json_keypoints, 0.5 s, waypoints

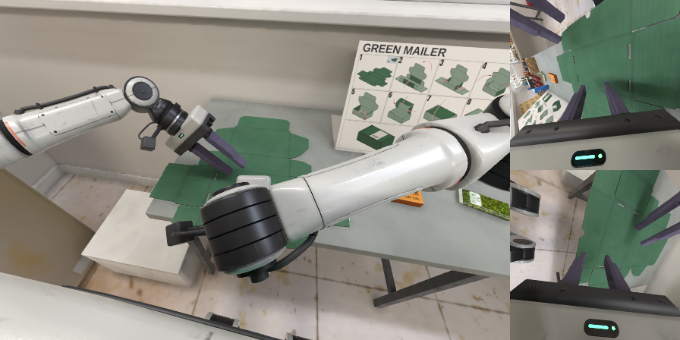R 336 50 68, 46 3 -89, 88 16 46, 45. L 483 144 55, 2 -71 -71, -4 71 -71, 46. Base. Head 12 50. Camera 145 16 464, 63 13 -77, 21 -98 0
{"right": {"points": [281.1, 46.1, 174.6, 307.3, 44.7, 53.0, 364.7, 55.1, 82.8]}, "left": {"points": [480.6, 228.6, 139.7, 481.5, 167.0, 31.7, 483.9, 120.7, 77.9]}, "base": [0.0, 0.0, 0.000], "head": [0.211, 0.871]}

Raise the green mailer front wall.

{"right": {"points": [259.0, 62.0, 143.5, 290.3, 63.2, 23.2, 347.1, 65.1, 55.8]}, "left": {"points": [480.5, 229.0, 139.9, 481.4, 167.6, 31.7, 483.9, 121.2, 77.9]}}
